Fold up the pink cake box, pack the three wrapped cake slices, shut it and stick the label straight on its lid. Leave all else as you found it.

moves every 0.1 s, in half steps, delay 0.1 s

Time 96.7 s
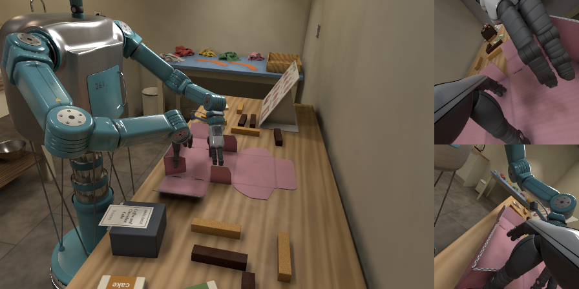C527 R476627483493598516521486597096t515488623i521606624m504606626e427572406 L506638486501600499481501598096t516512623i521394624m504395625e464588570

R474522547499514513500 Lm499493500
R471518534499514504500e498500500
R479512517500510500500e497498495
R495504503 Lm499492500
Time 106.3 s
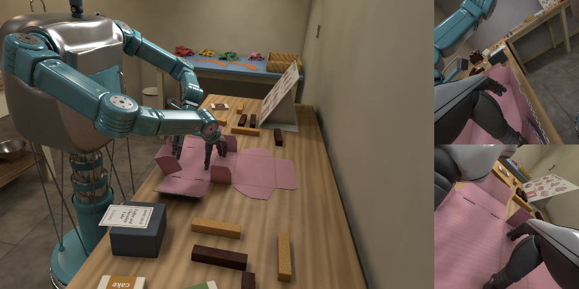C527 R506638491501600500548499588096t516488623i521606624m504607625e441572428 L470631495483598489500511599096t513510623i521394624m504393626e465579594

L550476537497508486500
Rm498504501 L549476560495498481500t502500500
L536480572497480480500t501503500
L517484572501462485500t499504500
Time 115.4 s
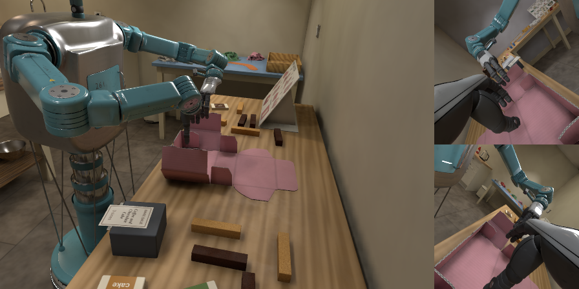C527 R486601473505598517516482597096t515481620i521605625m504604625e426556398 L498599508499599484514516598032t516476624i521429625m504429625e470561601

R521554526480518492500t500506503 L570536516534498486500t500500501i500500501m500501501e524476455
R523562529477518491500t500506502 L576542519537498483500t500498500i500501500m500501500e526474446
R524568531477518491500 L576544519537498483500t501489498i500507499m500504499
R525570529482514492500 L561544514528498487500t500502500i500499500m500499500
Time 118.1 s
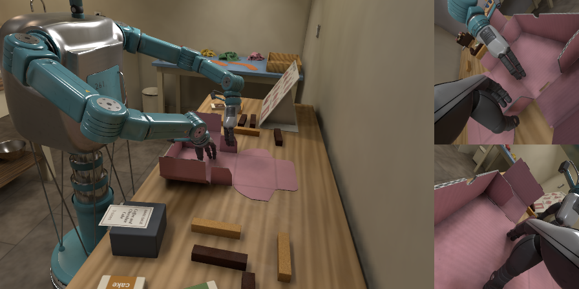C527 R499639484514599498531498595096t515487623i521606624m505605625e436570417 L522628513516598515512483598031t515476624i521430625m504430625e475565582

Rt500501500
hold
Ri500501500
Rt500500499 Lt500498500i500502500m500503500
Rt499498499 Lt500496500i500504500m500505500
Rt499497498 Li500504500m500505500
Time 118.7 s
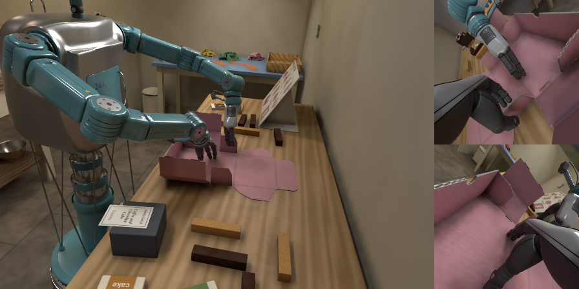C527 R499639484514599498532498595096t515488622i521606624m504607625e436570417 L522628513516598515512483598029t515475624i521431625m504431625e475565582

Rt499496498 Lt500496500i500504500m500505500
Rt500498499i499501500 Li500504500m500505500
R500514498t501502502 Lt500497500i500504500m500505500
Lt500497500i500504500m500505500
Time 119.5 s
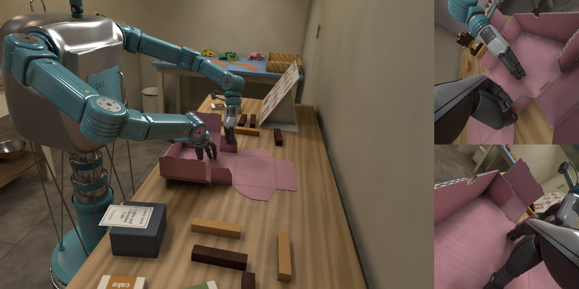C527 R499639484514599498531498595096t515486622i521605624m504607625e436570417 L522628513516598515512483598010t516467624i521442625m504443626e475565582

Rt501504502 Lt500496500i500505500m500505500
Lt500496500i500505500
Rm500500501 Li500505500
Lt500496499i500503499m500502499
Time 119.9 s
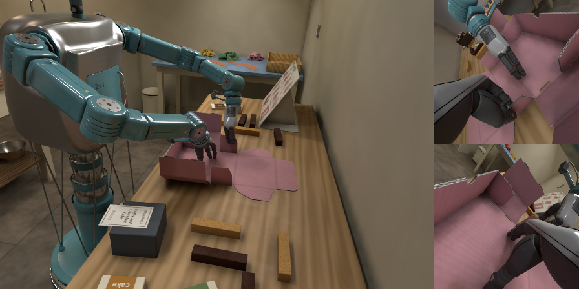C527 R499639484514599498531498595096t515487623i521606624m504607625e436570417 L522628513516598515512483598002t515464624i521447626m504448626e475565582

Rt501504501 Lt502486495i499508496m500506497
Lt503477490i499513493m500509495
Lt503476490i499514493
L500500500t503476490i498515493m501510495
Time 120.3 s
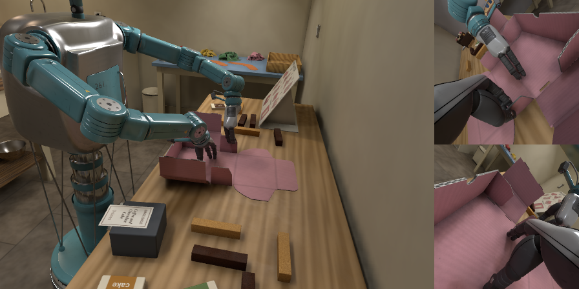C527 R499639484514599498532498595096t515488623i522606624m504608625e436570417 L522628513516598515512483598000t515462624i522449625m503449625e475565582

L492494500501500496500
Rm499498500 L482488502501500494500
L472484505t502475489e497486531
L466484506500500498500e497484531
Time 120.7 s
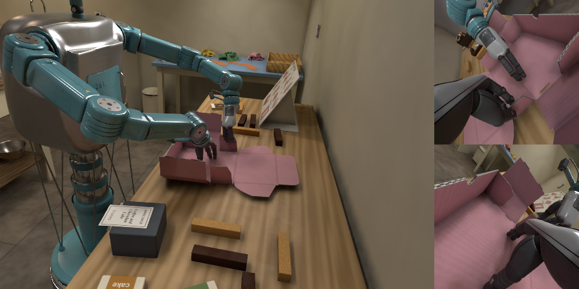C527 R499639484514599497531498595096t515488623i522606624m504608625e436570417 L520626513519597515511483598000t516463624i527451624m504450625e474564586

R499514496m499497501 L460484505
Ri499499500 L458484504
Rm498496502 L455488502t503474488i492515492m501507496
Rm497495502 L454494505
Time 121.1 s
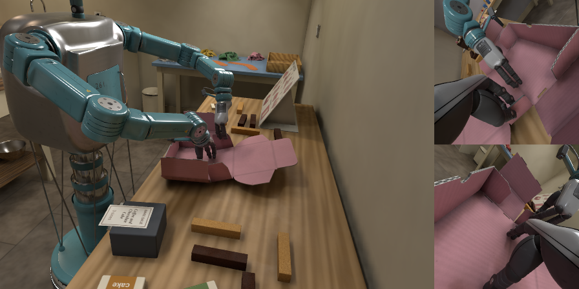C527 R499639485514599498531498595096t515488623i521606624m507609624e436570417 L512624515520597515510483598000t515463624i527450625m504451624e473562593

Rm496494502 L452500505
L454508505
Rt500502501m495494503 L458516504t506475489m499506497
Rm494493503 L462522505
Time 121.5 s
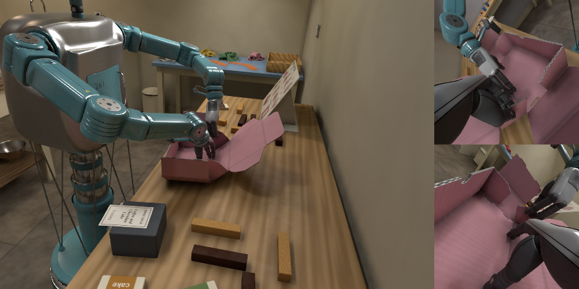C527 R498639485515599498530497595096t515489623i521605624m507608624e436570417 L504624516521597514510483598000t514463624i523450625m505451624e471563597

Rt501501500 L468526504505500503500
L476528504509500504500
Rm493494502 L480530503511500504500
Rt502500500 L484530502511498502500
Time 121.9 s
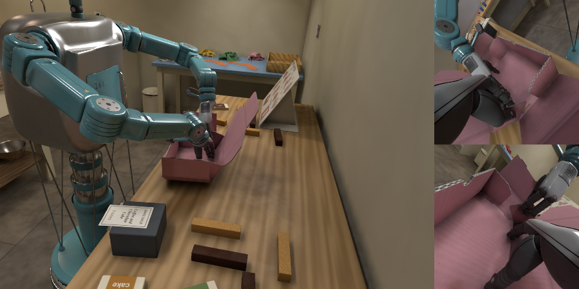C527 R498639485514599498529497596096t514489623i521605624m506606626e436570417 L498626516521596517510480597000t515463624i523450624m504452623e471564597

L492526502
Rt503501500m492495501
Lm501504499
Rt503502500
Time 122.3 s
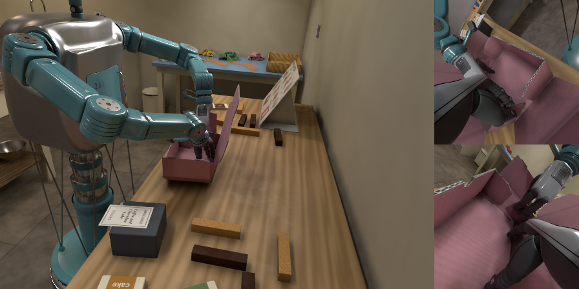C527 R498639485514599498529497596096t514489623i521605624m505606626e436570417 L497628516521596520510477597000t516463624i523450624m504452623e471564596

hold
Rt503503500 Lt504473488
Rt503504501
hold
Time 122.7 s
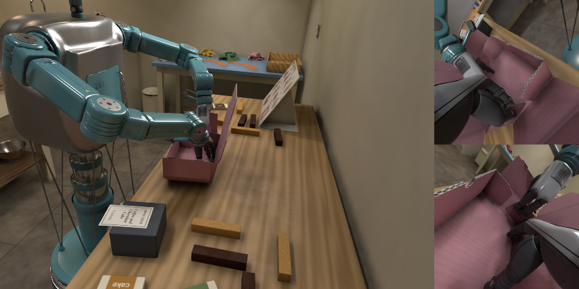C527 R498639485514599498529498596096t515490622i521605624m504606625e436570417 L497628516521596520510477597000t516463624i523450624m505451624e471564596

hold
Rt503504501m494495501
hold
hold
hold
Rt504503501
hold
hold
hold
Lm500504499
hold
Rm495495501
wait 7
Rt503503501m495496501
hold
hold
hold
hold
hold
hold
Rt503502500
Lt504472487m500504499
hold
hold
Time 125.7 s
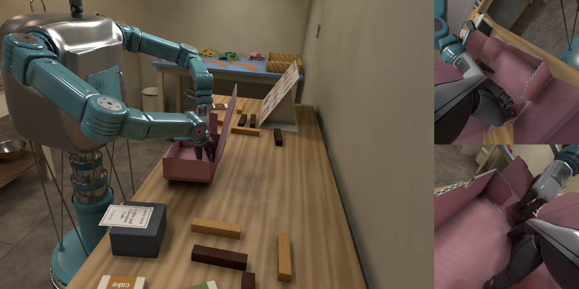C527 R498639485514599497529498596096t516490622i521605624m504606625e436570417 L497629516521596520510477597000t516463624i523450624m504451625e471564596

hold
Rm495495502
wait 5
Rt502502500m496496501
hold
hold
hold
Rm495495501 L497516503
L491520504
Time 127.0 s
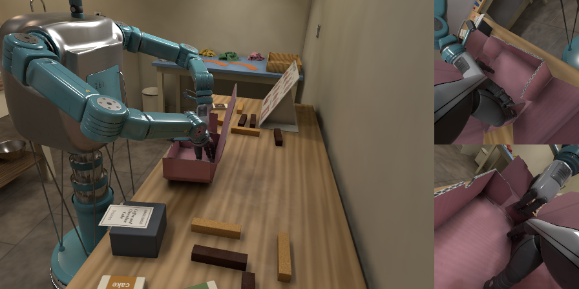C527 R498639485514599497530498595096t516490622i521605624m504607625e436570417 L497629516521596520509477597000t516463624i523450624m504451625e471565596

L489520505503500503500
L490518502
L492516502
hold
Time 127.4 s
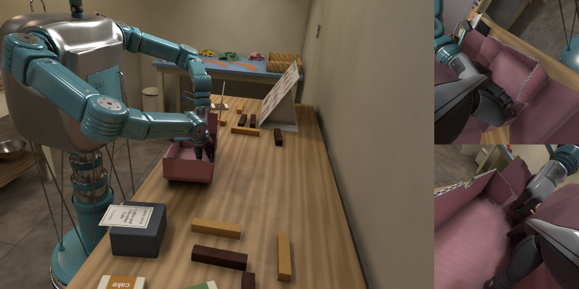C527 R498639485514599497530499596096t516490622i521605624m504606625e436570417 L495631516521595521510477597000t516463624i523450624m504451625e470566596

hold
Rt501502500
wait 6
Rt500502500
hold
Lt503472487i497515493m501505498
hold
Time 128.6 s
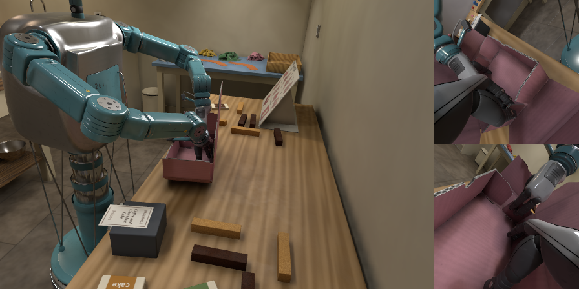C527 R498639485514599497530498596096t516491622i521605624m504606625e436570417 L495631516521595521510477597000t516463624i523450624m504451625e470566596

hold
Li501512495
hold
hold
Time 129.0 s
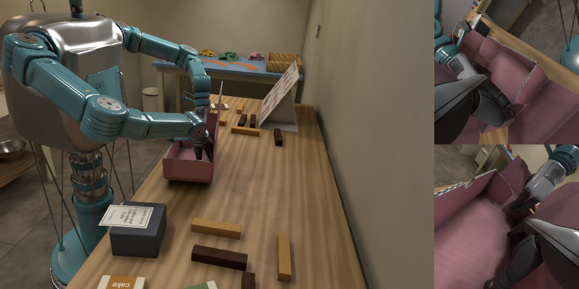C527 R498639485514599497530498595096t516491622i521605624m504606625e436570417 L494631516521596521510477597000t515462624i520449625m505450626e470566596

Li499514493
Rt500502501
hold
hold
hold
hold
Rt499502500
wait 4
R506512490496504501500t499504502i500499501
R497496486496496501500t499515503i500489501m499493500
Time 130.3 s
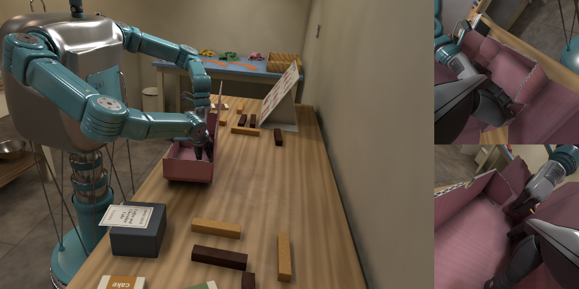C527 R498639485514599497530499595096t516491622i521605624m504606625e436570417 L495631516521596521510477597000t515462624i522449625m505450626e470566596

R487474478496490501500t500520502i500484501m500488500
R478440475499492502500t500515501m502489500e490462459 L500510502
R472416470t500509500i500489500m501488500e484448448 L500512502
R472408459502498500500t500507500i500488500m500488500e474448442
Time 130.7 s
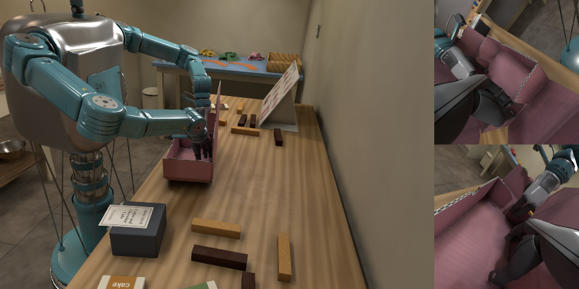C527 R494630481514599496524500597068t515509624i521590625m504595625e434563409 L494631516520596521510477597000t516462624i522449625m505450625e470566596

R477406446505496497500i500494500m500488500e460452437 L500512502
R490414422511488495500t500499500i500495500m500490500
R502424403519482491500t500501500i500497500m500495500
R509432391522480489500t500505500i500495500
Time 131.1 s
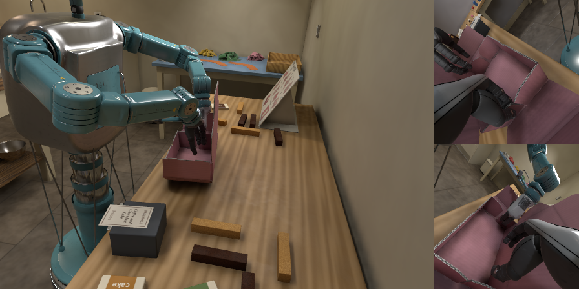C527 R491611467517598503518494598053t515513625i521581625m504581625e424556396 L494632516521596521510477597000t516462624i522449625m505450625e470566596

R510438387523478486500t501521496i500486498m500495498
R509454383528480487500t500500499i500499500m500499500
R506476377533482490500t500496500i501503500
R503506382534486494500e492522502
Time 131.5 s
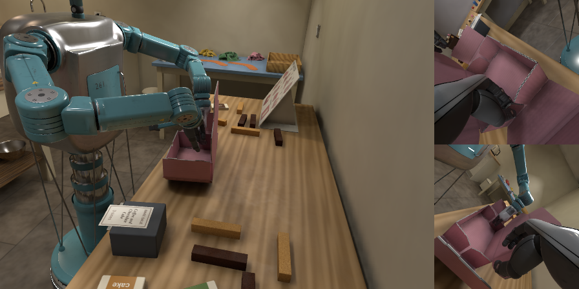C527 R492599443525594525503473596038t516523623i521573625m504578625e415559390 L494632516521596521510477597000t516462624i522449625m505450625e470566596

R501530391534488496500e514526517
R501556418530492497500e532534531
R501582451522494499500t500499500
R502586481510496500500
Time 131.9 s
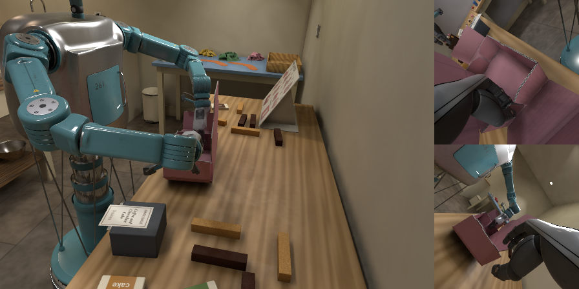C527 R492606424525584549494451587048t515516624i522579625m504579625e420566396 L494632516521596521510477597000t516462624i522449625m505450625e470566596

R501574506502498501500
R503550512
R502524508
hold
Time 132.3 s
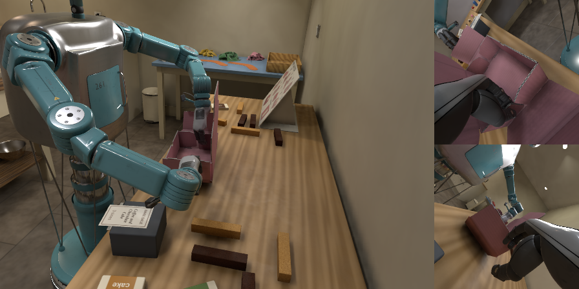C527 R492618424524582552493448585049t515515624i522579625m504579625e425571402 L494632516521596521510477597000t516462624i522449625m505450625e470566596

hold
hold
R502500500
hold
R504502499
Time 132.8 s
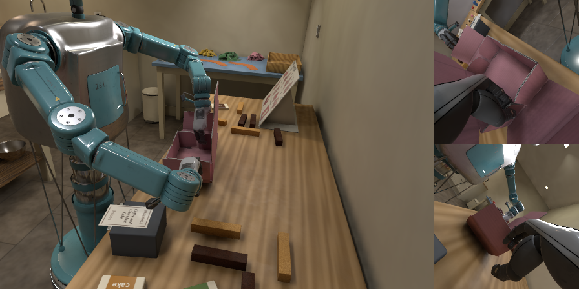C527 R492619424524582551493449585049t515515624i522579625m504579625e424571402 L494632516521596521510477597000t516462624i522449625m505450625e470566596

hold
hold
hold
R502506524
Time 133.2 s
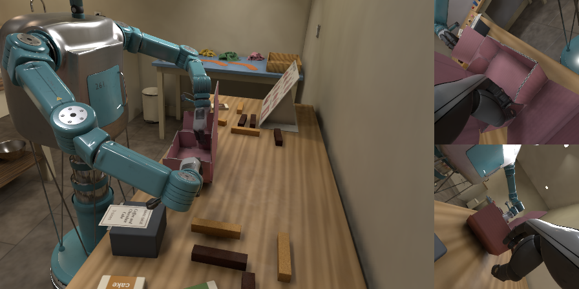C527 R493619424524582551493449585049t515515624i522579625m504579625e425571403 L494632516521596521510477597000t516462624i522449625m505450625e470566596

R503508547500502500500
R502496559498502500500
R503482563e474498477
R504478567495502497500e481494480
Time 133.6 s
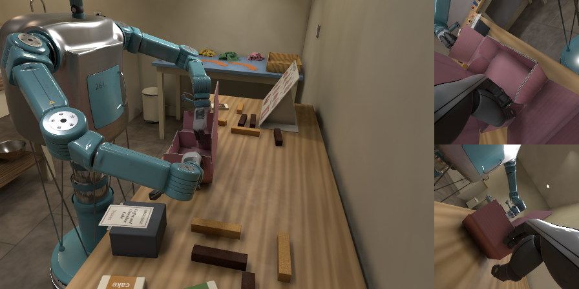C527 R493618435525583550494450586049t515515624i522579625m504579625e420572399 L494632516521596521510477597000t516462624i522449625m505450625e470566596

R506484568495502495500e485496487
R505490571492502494500
R505498571489502490500
R504508569484504485500
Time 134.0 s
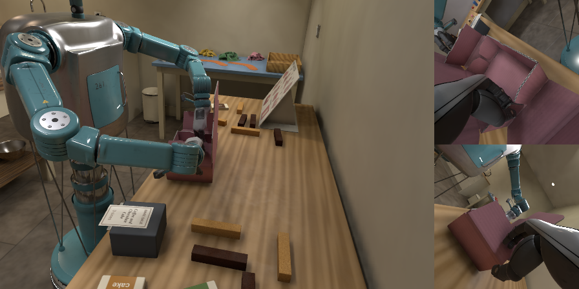C527 R494615450530585544493456589048t515515624i522578625m504579625e417572397 L494632516520596521510477597000t516462624i522449625m505450625e470566596

R503518563479508480500i499501501
R500524543478510478500 L501512504
R497526523480508478500e485496487
R500518510488504484500i500501500e492494492 Lt503472487i498513494m499506497
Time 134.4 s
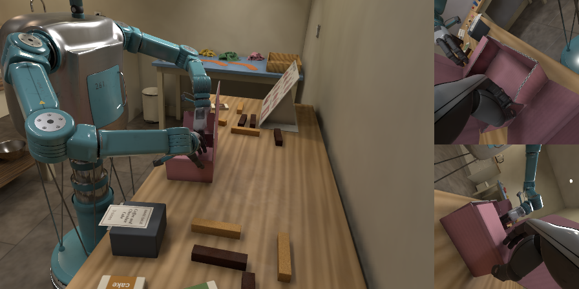C527 R494619459545585529493471595048t515515624i520578626m504579625e414572395 L494631516521596521510477597000t516462624i522449625m505450625e470566596

hold
Ri501501500
hold
R500504500498500500500t500503500i501498500m500497500 Lm501507496
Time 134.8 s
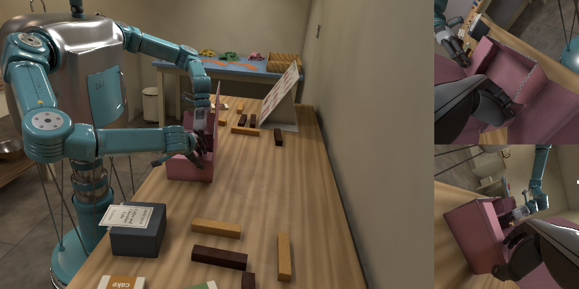C527 R494620460547584527493473596049t515515624i521579625m504579625e414571394 L494632516521596521510477597000t516462624i522449625m504450625e470566596

R499512504492504494500t500505500i501495500m500495500
R498520509484508485500m500495500
R496524509479512482500t500504500i500495500m500495500
R496524507479512482500t500503500i500501500m500495500
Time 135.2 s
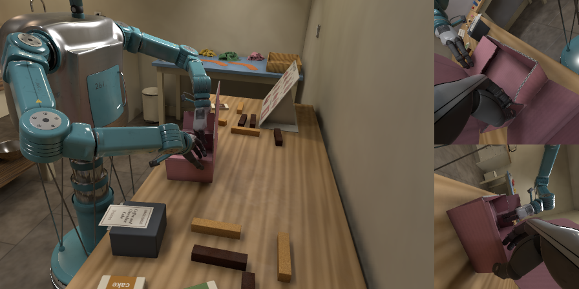C527 R494623461556581517496483598040t515520624i521575625m504574625e412570393 L494632516521596521510477597000t516462624i522449625m505450625e470566596

R495524505481512480500t500503500m500495500
R495524505483512479500t500503500i500502500m500495500
R495522505484512483500t500503500m500495500 Lm500506497
R497522503484512485500t500503500m500495500
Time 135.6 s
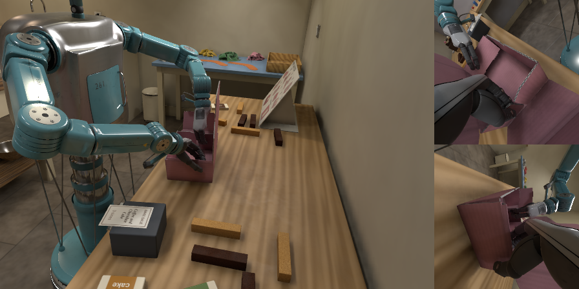C527 R493627462567574502503495600035t516523624i521577625m504568626e412568392 L494632516520596521510477597000t516462624i522449625m505450625e470566596

R498520500487512489500t500503500m501500500
R499518494488512493500t500503500m500501500
R502518491489510496500t499503500
R502516489492508500500t499503500
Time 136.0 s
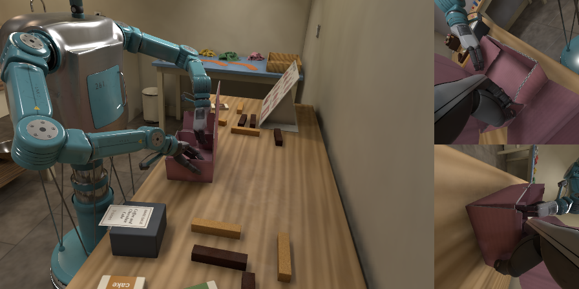C527 R492631461571569490511503599032t516526624i521577625m504569626e408577394 L494632516520596521510477597000t516462624i522449625m504450625e470566596

R502514489494506501500t500503500
R501514487494506501500t500503500
R504516489t500503500m501498499
R504514489496504501500t500503500
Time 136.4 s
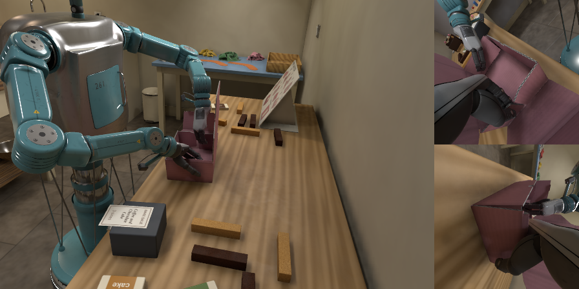C527 R492632460571569486514506599030t515530624i521578625m503572626e407579394 L494632516521596521510477597000t516462624i522449625m504450625e470566596

R504512489t500503500m501498499
R502512491m501499499
Rt500502500
R503510493t500503500i500499500m501499500
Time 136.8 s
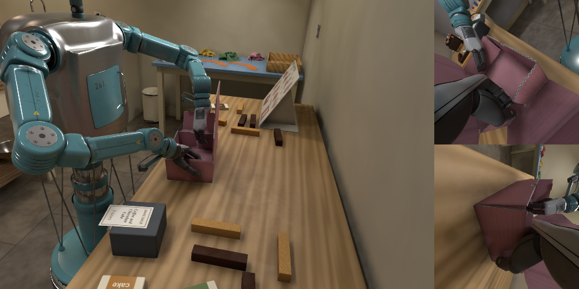C527 R492633460571568485515506599028t515533624i521578625m504574625e406580395 L494632516520596521510477597000t516462624i522449625m504450625e470566596

R503510493i500499500m501500500
hold
Rt500502500i501500500m500499500
R503508493t500502500m500499500
Rt500502500m500499500
Rt500502500i500499500
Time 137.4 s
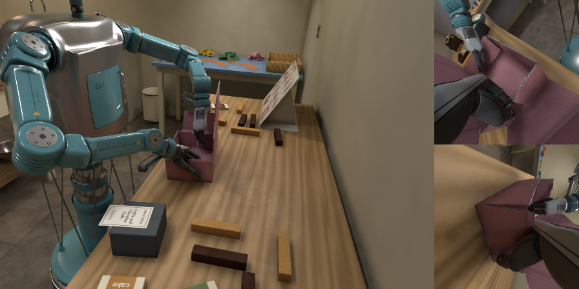C527 R492633460571569485515506599026t516537624i521580625m504575625e406580395 L494632516520596521510477597000t516462624i522449625m504450625e470566596

Rt499502500i500499500m500499500
Rt499502500
Rt500503500i501500500m500499500
Rt501504498i500496499m500497499
Rt502518492i500485498m500492498
Rt504530484i499476495m501487496
Rt505533482i499474494m501485496
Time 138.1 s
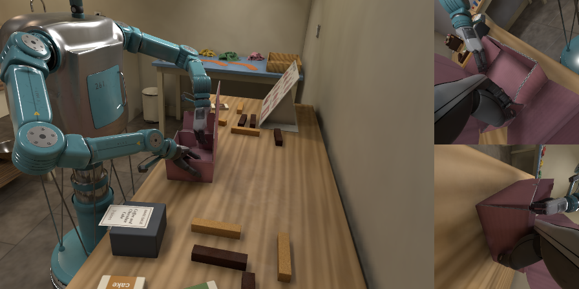C527 R492634459571569484515507599020t515541623i521578625m504574625e406580395 L494632516520596521510477597000t516462624i522449625m504450625e470566596

hold
Rm500488496
Rt506530483
Rt505524488i500485497m500491497 Lt502472486
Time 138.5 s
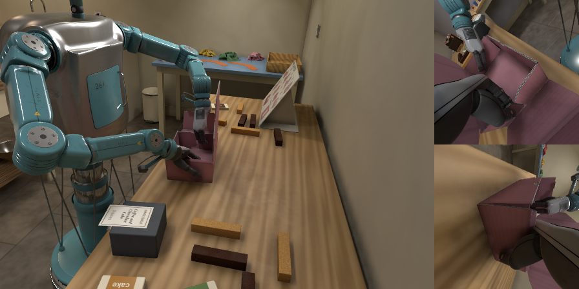C527 R492634459570569483516508598013t514543622i520573625m504571624e407580395 L494632516520596521510477597000t516462624i522449625m504450625e470566596

R505504503502496500500t504520491i500488498m500492498
R507508504504496499500
R508512506t505522489i500487497
R505518505t505527486i500485496m500491497
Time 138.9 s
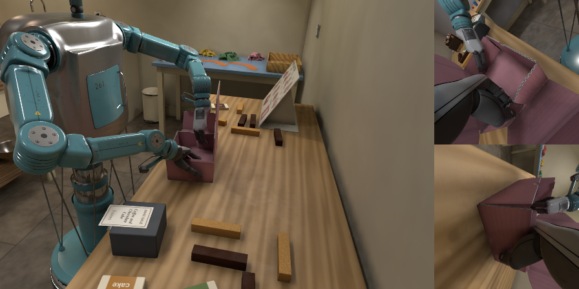C527 R493634459571569484515507599014t514542623i521572625m504570625e407580395 L494632516521596521510477597000t515462623i522449625m504450625e470566596

R503522505t506530483i499483495m500491497
R503526505t506532482i499481495m500490497
R503526505
R503526505502496500500i500484495m501492497
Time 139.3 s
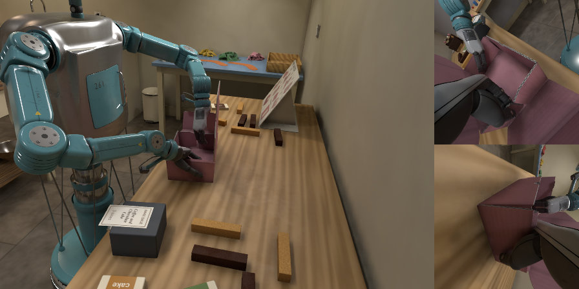C527 R493635459570570484516507598010t513542622i520568624m504567624e408580396 L494632516521596521510477597000t515462623i522449625m504450625e470566596

R503524505
hold
hold
hold
hold
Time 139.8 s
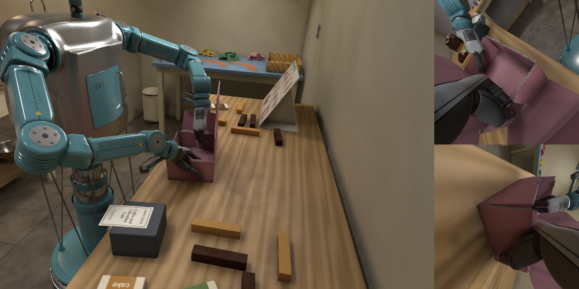C527 R493635459570570484516507599009t513542623i521567624m504567624e408580396 L494632516521596521510477597000t515462623i522449625m504450625e470566596

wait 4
R506526507t506526487i500490497m500496498
R506526509501494498500t505519491i500495498m500498499
R507528511501492498500t505513495i500500499m500501500
R509528510t504510496i500503500m500502500
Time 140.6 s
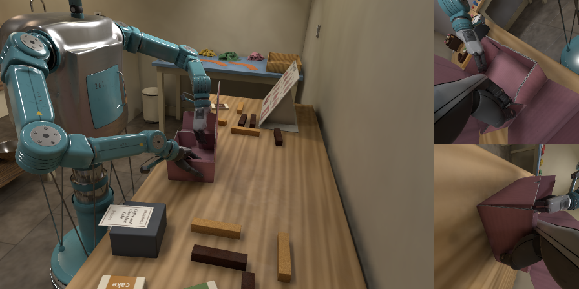C527 R494635460570570485515506599010t512541623i521566624m504566623e409580396 L494632516521596521509477597000t515462623i522449625m504450625e470566596

Rt504509497i500505501m500503501
Rt504508498i500505502m500503501
R505526505t504508498i500504501m500503501
Rt503507498
